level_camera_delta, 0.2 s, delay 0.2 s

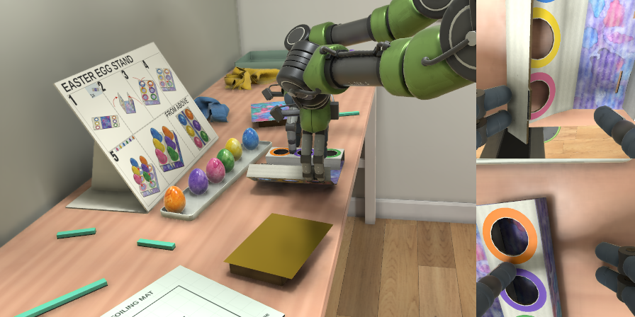R 98 426 1127, -7 98 -18, 33 20 92, 69, tips 0 -43 146, 12 42 147, -12 42 147. L 122 404 941, 4 99 13, 31 -14 94, 69, tips 0 41 141, 12 -44 142, -12 -44 142. Base. Camera 462, -3 37 93, 100 9 0

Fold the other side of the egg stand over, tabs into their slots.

R501507499503500498498t500502501i500500500m500500500 L509488531501500500492t500500500i500508499m500508499 B500500500
